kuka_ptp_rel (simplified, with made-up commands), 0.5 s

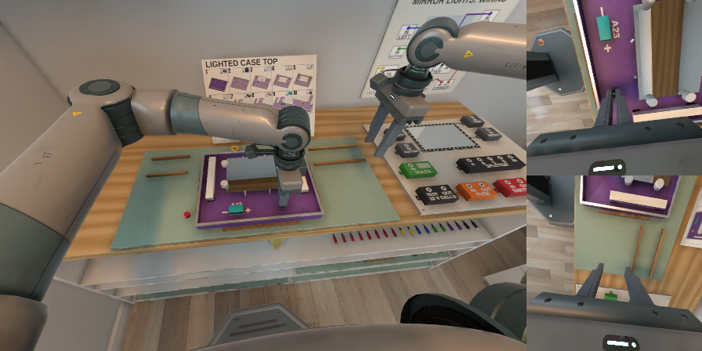R joints 118 65 -115 115 -80 85 -40, 518 -396 172, 0 0 -100, 100 -5 0, 50. L joints 88 1 -96 105 86 -84 12, 450 -121 56, 0 0 -100, 100 -5 0, 8. Torso joints 656. Base. Camera 131 -15 576, 63 -10 -77, -15 -99 0

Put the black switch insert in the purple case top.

L: PTP_REL {A1 -0.99, A2 -0.02, A3 -0.80, A4 -0.29, A5 -1.13, A6 0.54, A7 -0.10}
L: GRIP(0.0)
